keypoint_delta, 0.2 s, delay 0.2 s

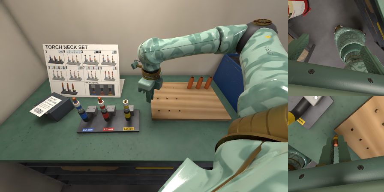R 26 370 369, 1 100 0, 49 -1 87, 11. L -408 212 -47, 0 100 0, 77 0 64, 110. Base. Head -40 44. Camera 510, 0 69 72, 100 0 0

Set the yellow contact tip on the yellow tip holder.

R462461479510500507488501493 L500500500 B500500500
